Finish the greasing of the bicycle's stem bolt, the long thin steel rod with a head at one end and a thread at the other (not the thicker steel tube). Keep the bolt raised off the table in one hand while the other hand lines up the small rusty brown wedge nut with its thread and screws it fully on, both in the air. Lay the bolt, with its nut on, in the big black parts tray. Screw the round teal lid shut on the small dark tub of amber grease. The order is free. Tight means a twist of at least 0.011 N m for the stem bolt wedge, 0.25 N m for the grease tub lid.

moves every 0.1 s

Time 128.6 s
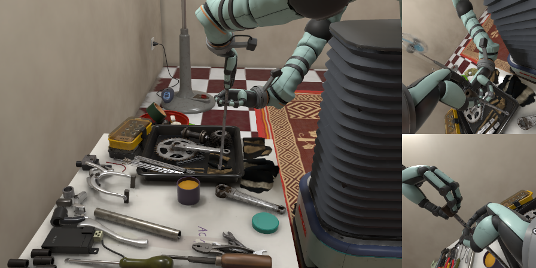C527 R516590466456500410410500544000t515529591i516544591m505538553e596560546 L519576468499600499466498406013t513473605i517448605m504448605e542512387

L501500501501554499500
L501500501500554499500
L501500500500554499500
L501500500500554500500
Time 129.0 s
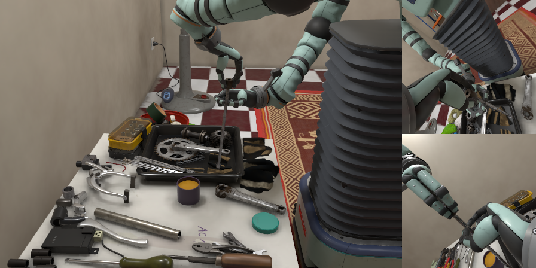C527 R516590467456500410410500544000t515529591i516544591m505538553e596560546 L518576468500600500408500461013t513473605i517448605m504448605e536513405

L501500500499554500500
L501500501499554500500e494491542
Rt501510495 L501500501499554500500
L500500500499554500500
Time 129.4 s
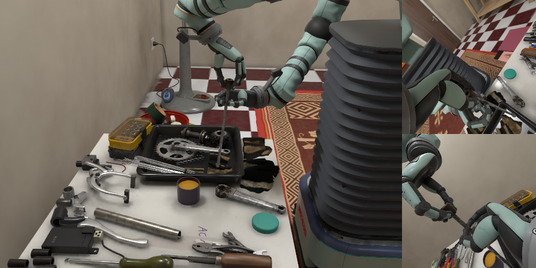C527 R516590466456500410410500544000t515529591i516543591m505538553e596561546 L518576468500600500408500540013t513473605i517448605m504448605e533510422

L500500500500554500500e500495520
L500500500500553500500
L500500500499554500500
L500501501499552500500e499498499
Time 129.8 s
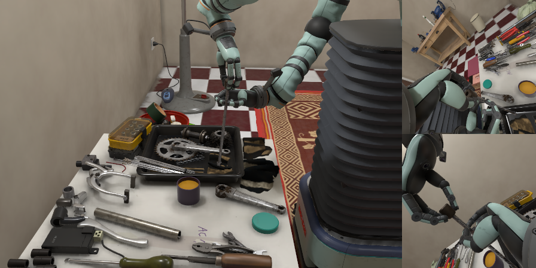C527 R516590466456500410410500544000t515529591i516544591m505538553e596560546 L518576468500600500466500594013t513473605i517448605m504448605e534510426

L500500501499546500500
L501500500500536500500
Ri502493496 L501500500500519500500
hold
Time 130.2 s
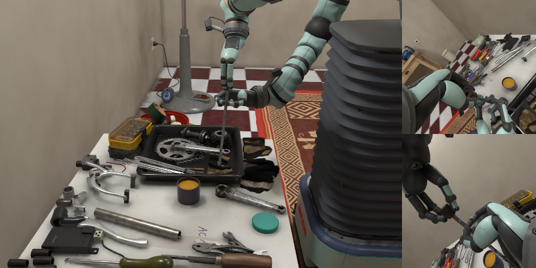C527 R516590466456500410410500544000t515529591i516544591m505538553e596560546 L518576468500600500518500598013t513473605i517448605m504448605e534511423

hold
Lt501489497i500507498m500504499
Lt500497500i500502500m500501500
Lt500501500i500499500m500499500
